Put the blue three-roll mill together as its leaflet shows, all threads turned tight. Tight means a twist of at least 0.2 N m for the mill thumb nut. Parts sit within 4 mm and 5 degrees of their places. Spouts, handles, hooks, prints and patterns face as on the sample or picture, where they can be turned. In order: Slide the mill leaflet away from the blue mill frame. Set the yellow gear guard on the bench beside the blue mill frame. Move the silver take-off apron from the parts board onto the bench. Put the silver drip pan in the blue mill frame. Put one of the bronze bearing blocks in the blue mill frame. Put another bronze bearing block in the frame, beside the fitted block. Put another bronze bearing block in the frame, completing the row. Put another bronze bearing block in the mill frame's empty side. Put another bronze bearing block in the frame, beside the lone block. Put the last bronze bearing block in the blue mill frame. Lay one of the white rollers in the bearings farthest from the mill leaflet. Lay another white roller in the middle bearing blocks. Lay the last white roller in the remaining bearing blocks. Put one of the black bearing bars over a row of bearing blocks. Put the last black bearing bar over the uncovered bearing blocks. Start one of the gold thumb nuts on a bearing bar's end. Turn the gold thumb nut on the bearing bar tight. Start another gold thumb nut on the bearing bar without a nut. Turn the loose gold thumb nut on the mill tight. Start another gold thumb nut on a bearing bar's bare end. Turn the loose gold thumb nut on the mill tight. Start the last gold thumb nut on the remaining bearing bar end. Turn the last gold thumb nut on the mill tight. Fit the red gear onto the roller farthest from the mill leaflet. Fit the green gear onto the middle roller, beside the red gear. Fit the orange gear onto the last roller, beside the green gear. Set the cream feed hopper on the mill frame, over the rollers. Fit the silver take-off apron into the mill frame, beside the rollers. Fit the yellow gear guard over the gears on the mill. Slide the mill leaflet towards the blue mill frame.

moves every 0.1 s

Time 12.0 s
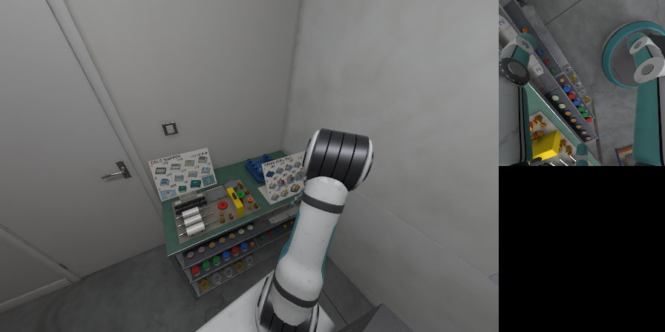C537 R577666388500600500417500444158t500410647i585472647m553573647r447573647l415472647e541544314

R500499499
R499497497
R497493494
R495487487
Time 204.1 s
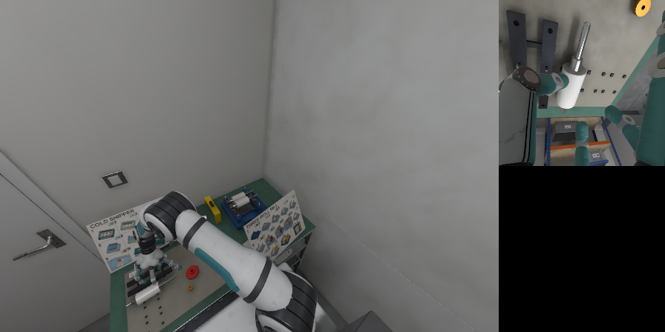C537 R388725329500595468495468405063t500461647i612463630m523532646r477532646l387463629e452591317

R492515489503482502500
R491514489504482502500
R491514489504482502500
R492514489503482501500
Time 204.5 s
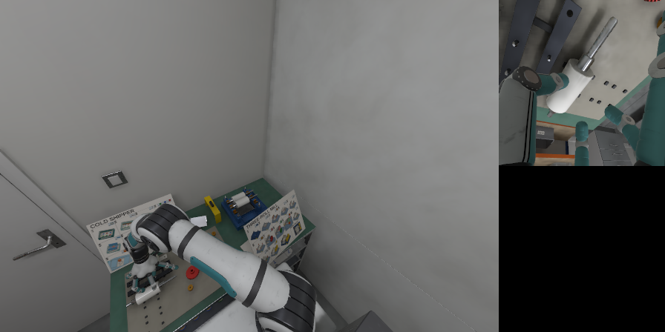C537 R384732325506596474523473406063t500461647i612463630m523532646r477532646l387463629e448598313

R492514489503482501500
R491514489503482502500
R492514489503483502500
R493512491503485501500
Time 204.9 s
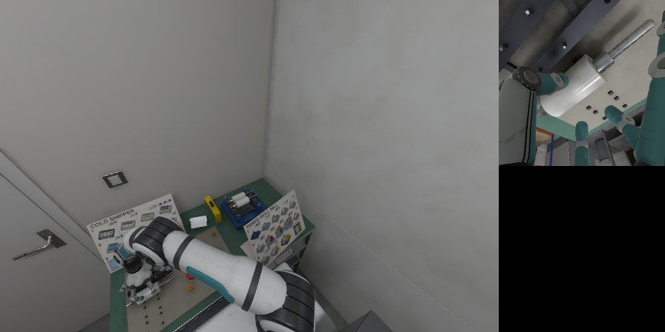C537 R380739320511597480548477415063t500461647i612463630m523532646r477532646l387463629e444606309

R495508493502489501500
R498504495501493501500
R500501498
R501500499500499500500
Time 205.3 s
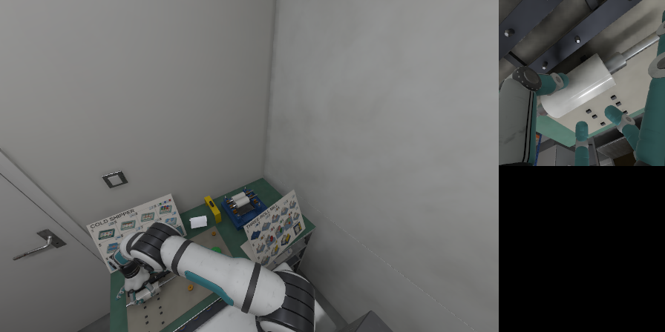C537 R378741319512598483555479419063t500461647i612463630m523532646r477532646l387463629e442610306

hold
hold
R501501500
R501504501
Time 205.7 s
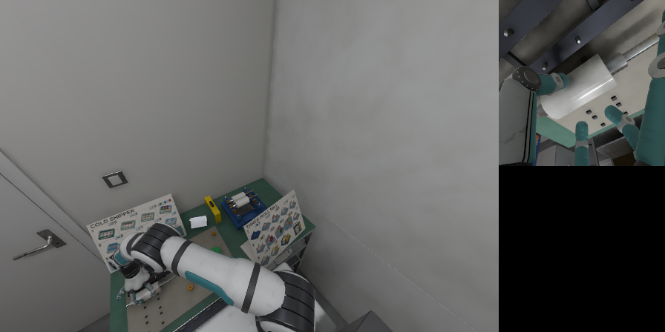C537 R378742319512598483556479420063t500461647i612463630m523532646r477532646l387463629e442610306

R501508501
R501510501501501501500
R502511500
R502509499
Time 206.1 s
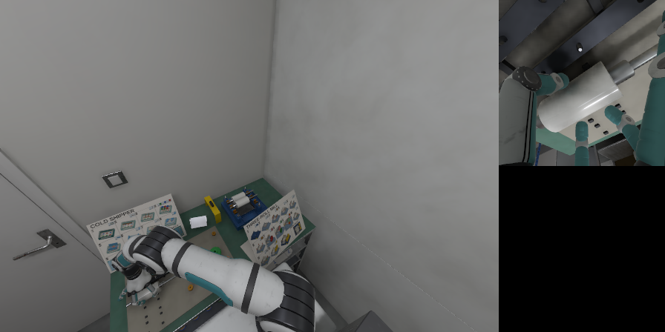C537 R378746319512598483555480419063t500461647i612463630m523532646r477532646l387463629e442614307

R501506499
R501503500
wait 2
Rt500501500m500499500r501499500
Rt500504500m498497500r502497500
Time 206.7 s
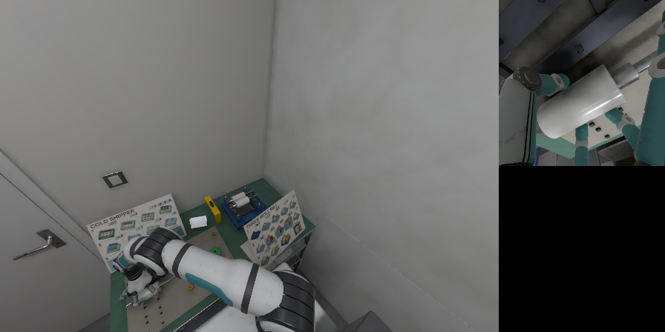C537 R378748319511598483555480419062t500462646i612463630m523532646r477532646l387463629e442616307

hold
Rt500504500m497497500r502497500
Rt500504500m497497500r503497500
Rt500499500m498497500r503496500
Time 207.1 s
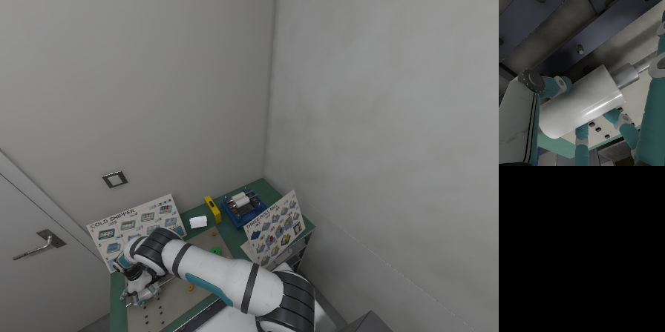C537 R378748319511598483555480419054t500466647i612463630m521529646r479529647l387463629e442616307

Rt500501500m501500500r500499500
Rt500510496i498501502m496493497r504493497l503501503
Rt500521491i495502504m491487494r509487494l506502505
Rt500527486i494502505m487481490r513481490
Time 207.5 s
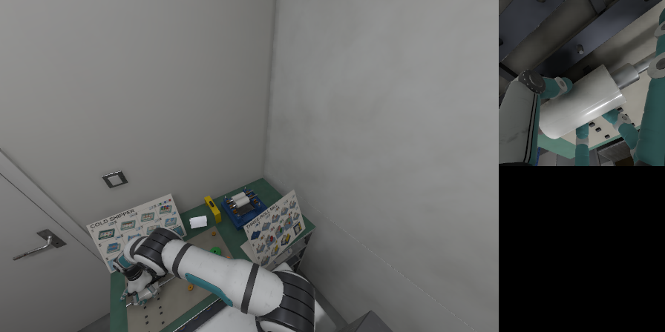C537 R378748319511598483555480419051t500468646i609465632m519528646r481528646l391465632e442616307

Ri494502505m488482491l506502505
Rt500525488i494502505m488482491l506502505
Ri494502505l506502505
R501497499i494502504r511481491l506502504
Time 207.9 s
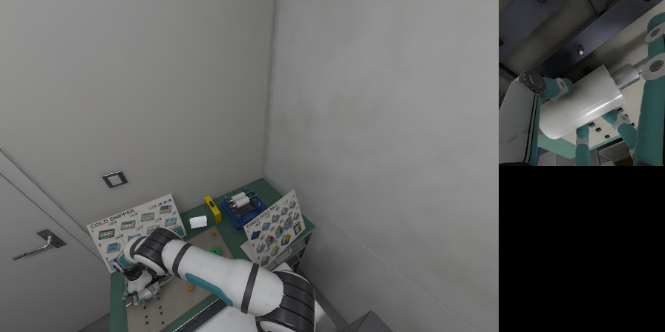C537 R378748319511598483555480419050t500468646i603467638m519527646r481528646l397467638e442616307

R501495499i494502504m489481491l506502504
R501491499i494502504l507502504
R501485500t500525487i493502504m490482491r510482491l507502504
R501480500l507502504
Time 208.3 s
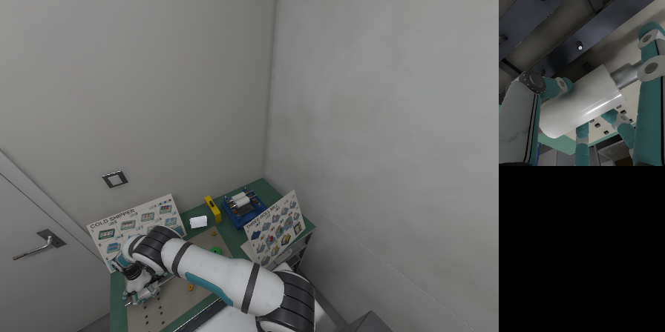C537 R379745319511598483555480419049t500468646i595469643m518527646r481527646l405469642e442614306

R501478500t500526487r510482491l506502503
R501481500i497501501l505501502
R501486500i497501501
Ri497501501
